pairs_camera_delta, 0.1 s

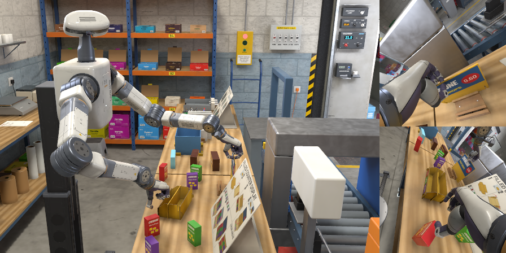R -135 320 1578, 5 93 37, 56 -34 76, 39, tips 15 9 115, 15 84 116, 6 44 74, -10 40 66, -21 39 60. L 226 167 1910, 8 95 30, -100 9 -2, 0, tips 18 -37 106, 19 -51 108, 7 -44 70, -10 -40 62, -21 -39 56. Base. Camera 890, 1 -96 -29

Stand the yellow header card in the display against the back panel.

R: position x=+0 y=+0 z=+0 grip=-1 thumb thumb_x=+0 thumb_y=+0 thumb_z=+0 index index_x=+0 index_y=+0 index_z=+0 middle middle_x=+0 middle_y=+0 middle_z=+0 ring ring_x=+0 ring_y=+0 ring_z=+0 little little_x=+0 little_y=+0 little_z=+0 | L: position x=+0 y=+0 z=+0 thumb thumb_x=+3 thumb_y=-21 thumb_z=-15 index index_x=+5 index_y=+20 index_z=-16 middle middle_x=+0 middle_y=+0 middle_z=-3 ring ring_x=+0 ring_y=+0 ring_z=-3 little little_x=+1 little_y=-1 little_z=-1 | base forward=+0 left=+0 turn_left=+0.0
